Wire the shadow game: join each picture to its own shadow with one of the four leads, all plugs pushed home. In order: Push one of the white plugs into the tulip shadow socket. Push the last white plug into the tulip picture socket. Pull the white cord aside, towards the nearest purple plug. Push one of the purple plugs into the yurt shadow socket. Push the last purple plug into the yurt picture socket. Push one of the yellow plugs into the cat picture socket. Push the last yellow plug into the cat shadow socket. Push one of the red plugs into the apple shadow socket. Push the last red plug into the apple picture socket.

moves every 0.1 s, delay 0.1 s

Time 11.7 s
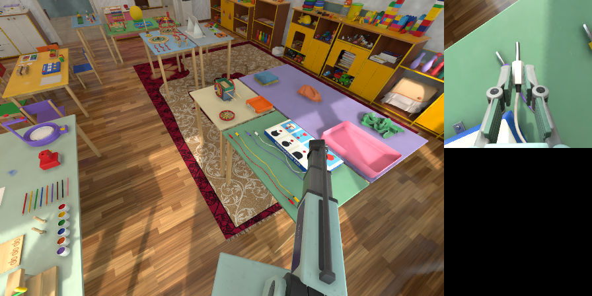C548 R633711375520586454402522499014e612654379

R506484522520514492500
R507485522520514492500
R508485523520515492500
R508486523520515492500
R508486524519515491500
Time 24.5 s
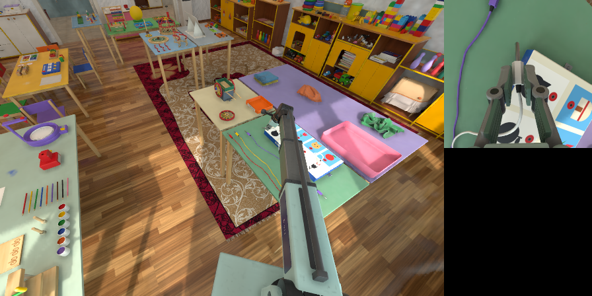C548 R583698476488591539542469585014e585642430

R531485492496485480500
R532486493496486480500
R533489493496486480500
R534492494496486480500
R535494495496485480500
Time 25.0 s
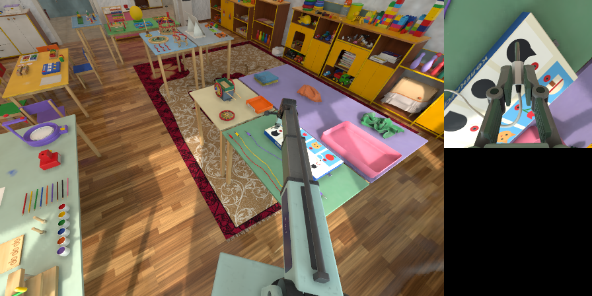C548 R595692473507594533513466593014e587636430

R536496496496485480500
R536498497496485479500
R536500497496486479500
R536502498496486479500
R536504498496486480500
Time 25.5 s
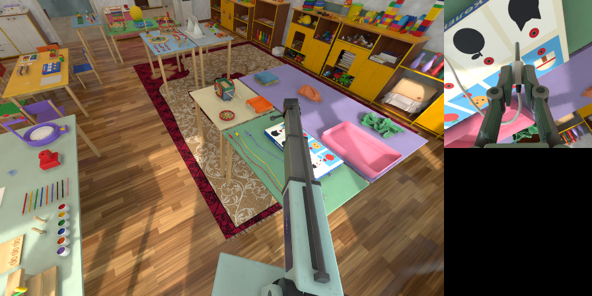C548 R610691471527591532484472595014e590637429

R535506499496485480500
R534509499496485480500
R533511500496485480500
R532513501496486480500
R530516501496487481500
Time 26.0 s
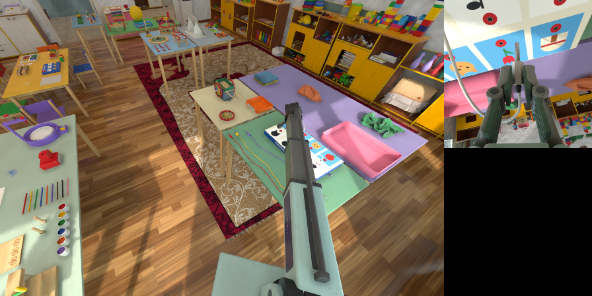C548 R624694471544583534458485590014e593645427

R527520501497488482500
R522523501497490486500
R516524501498493490500
R509520501
R504515500
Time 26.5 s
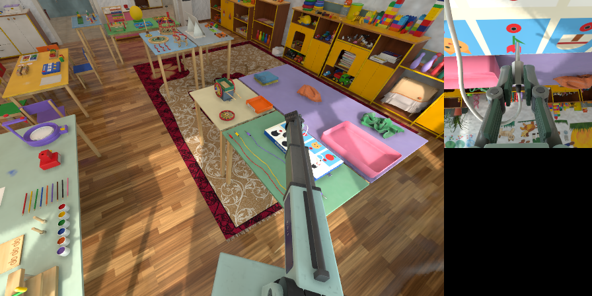C548 R634703472556574538444499583014e596657426

hold
hold
R500501500
hold
hold
R499503500
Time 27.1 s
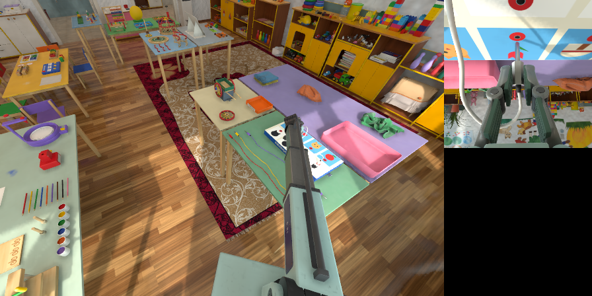C548 R635706471556573538444500583014e596659426

R499505500
R499508500
R499510500
R499512500
R500513500
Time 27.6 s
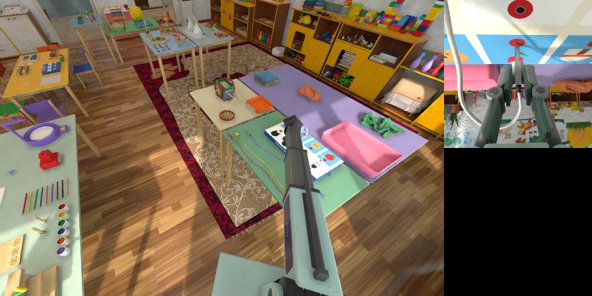C548 R634709471556573538444500583014e596662426

R500514500
R500515500
R500517500
R500518501
R500519501
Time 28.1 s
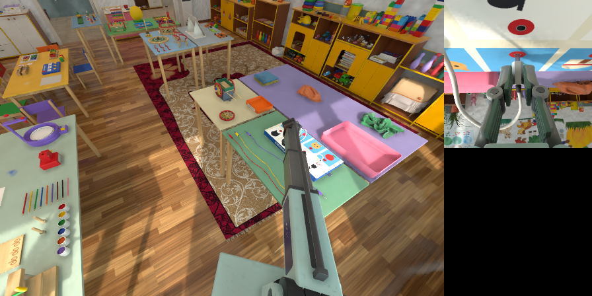C548 R634712471557572539443500582014e595666426

R500522501
R501521501
hold
hold
hold
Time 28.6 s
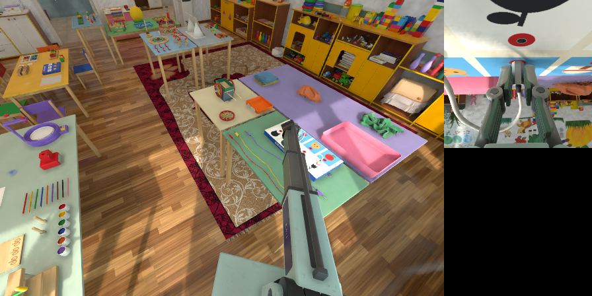C548 R634715472558572539443500582014e595668427

hold
hold
hold
R500507501
R500502501498500502514
R500501501
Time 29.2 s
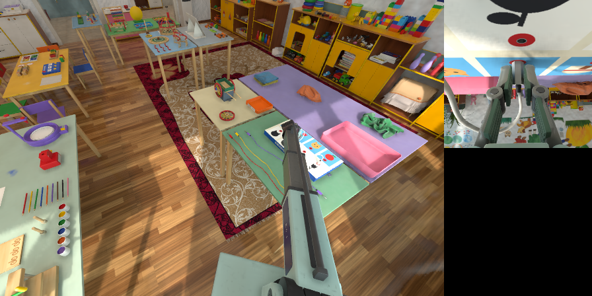C548 R634715472557572539443500582014e595668427

R500501501499500502500
hold
hold
hold
R500499499
